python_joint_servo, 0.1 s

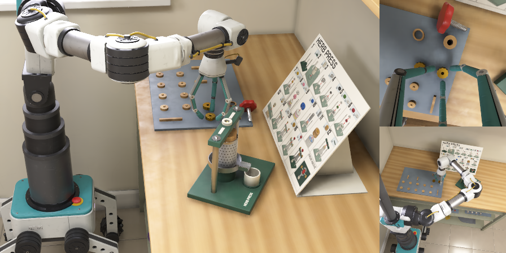R joints 111 56 -108 97 -82 83 -33, 541 -252 29, 0 0 -100, -30 -96 0, 43, tips 0 -28 199, 24 14 199, -24 14 199. Torso joints 269. Base. Camera 272 -1814 1025, 11 83 -55, 99 -12 2
arm.servo_j([1.940, 0.970, -1.887, 1.699, -1.438, 1.456, -0.572])
arm.gripper.move(0.043)
arm.move_thumb(0.000, -0.028, 0.199)
arm.move_index(0.024, 0.014, 0.199)
arm.move_middle(-0.024, 0.014, 0.199)
torso.move(0.269)
base.move(0.000, 0.000, 0.000)

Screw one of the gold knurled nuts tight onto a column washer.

arm.servo_j([1.929, 0.970, -1.888, 1.698, -1.443, 1.446, -0.581])
arm.gripper.move(0.038)
arm.move_thumb(0.000, -0.025, 0.199)
arm.move_index(0.021, 0.012, 0.199)
arm.move_middle(-0.021, 0.012, 0.199)
